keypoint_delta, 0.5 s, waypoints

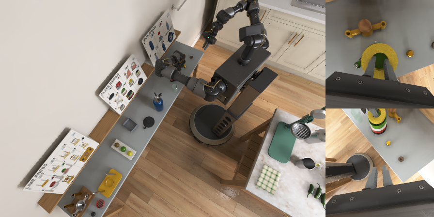R 294 1205 1088, -36 90 -23, -53 0 85, 15. L 30 1341 957, -16 94 31, 88 0 47, 23. Base. Camera 2250, -6 92 38, 100 7 0

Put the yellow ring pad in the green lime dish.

L500530500505499503497499498 B500500500
